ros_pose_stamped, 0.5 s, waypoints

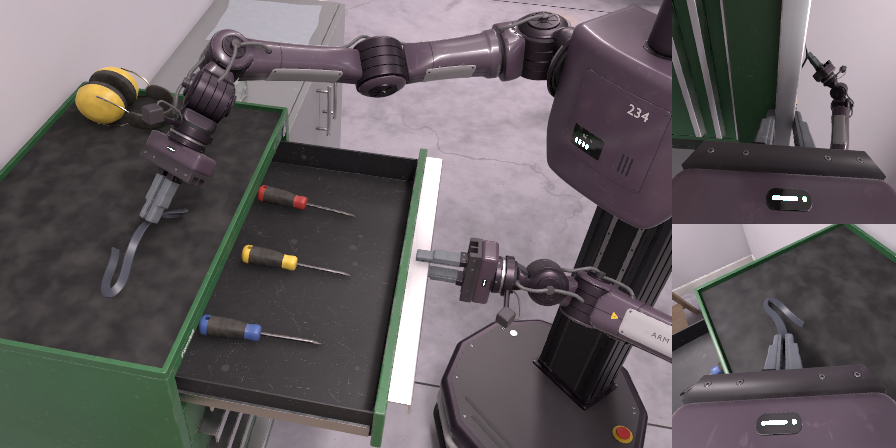R 810 -324 173, 68 22 -70, 31 -95 0, 4. L 436 -83 64, 71 -71 0, 0 0 100, 24. Camera 1024 487 880, -43 -60 -67, -83 56 3
right_pose: {position: {x: 0.8096, y: -0.3243, z: 0.1733}, orientation: {x: -0.911, y: -0.146, z: -0.381, w: 0.061}}
right_gripper: {position: 0.0041}
left_pose: {position: {x: 0.4364, y: -0.0827, z: 0.0640}, orientation: {x: 0.653, y: 0.271, z: 0.272, w: 0.653}}
left_gripper: {position: 0.0239}

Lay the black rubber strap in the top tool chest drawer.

right_pose: {position: {x: 0.8036, y: -0.3264, z: 0.1855}, orientation: {x: -0.911, y: -0.149, z: -0.380, w: 0.061}}
right_gripper: {position: 0.0010}
left_pose: {position: {x: 0.4377, y: -0.0823, z: 0.0642}, orientation: {x: 0.653, y: 0.269, z: 0.272, w: 0.654}}
left_gripper: {position: 0.0000}
